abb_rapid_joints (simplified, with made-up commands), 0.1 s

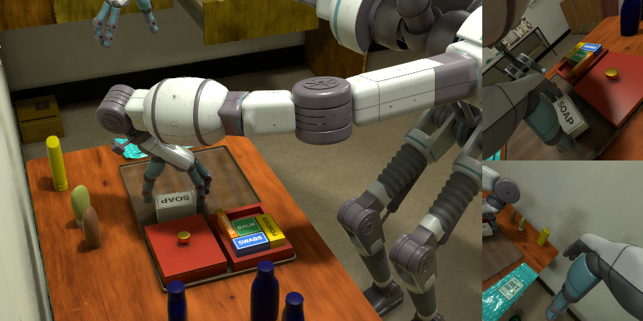R joints 35 87 25 112 83 -79 22, 631 -543 291, 0 0 -100, 100 0 0, 119, tips 21 -14 152, 30 130 154, 6 130 155. L joints 126 -6 -101 51 112 -113 -154, 760 -147 51, 4 -3 -100, 84 -54 4, 102, tips 21 3 153, 30 -119 155, 5 -119 154. Torso joints 287. Base. Camera 1374 920 972, -50 -66 -56, -80 61 0
T_ROB_R: MoveAbsJ [35.0,87.3,24.9,112.4,82.9,-78.9,21.7], v10, fine, tool0;
T_ROB_R: g_MoveTo 119.0;
T_ROB_R: Set_thumb [21.3,-13.6,151.9];
T_ROB_R: Set_index [30.0,129.6,153.6];
T_ROB_R: Set_middle [5.7,130.2,154.5];
T_ROB_L: MoveAbsJ [126.2,-6.2,-101.4,51.5,112.1,-112.7,-153.9], v10, fine, tool0;
T_ROB_L: g_MoveTo 101.6;
T_ROB_L: Set_thumb [21.0,3.2,153.1];
T_ROB_L: Set_index [30.1,-118.8,154.6];
T_ROB_L: Set_middle [5.5,-118.9,154.4];
Set_torso [286.9];
Set_base [0.0,0.0,0.0];

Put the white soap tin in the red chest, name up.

T_ROB_L: MoveAbsJ [126.2,-6.2,-101.3,51.4,112.1,-112.7,-153.9], v10, fine, tool0;
T_ROB_L: g_MoveTo 100.5;
T_ROB_L: Set_thumb [21.0,2.1,153.1];
T_ROB_L: Set_index [30.1,-117.7,154.6];
T_ROB_L: Set_middle [5.5,-117.8,154.4];
Set_base [-0.1,0.0,0.0];
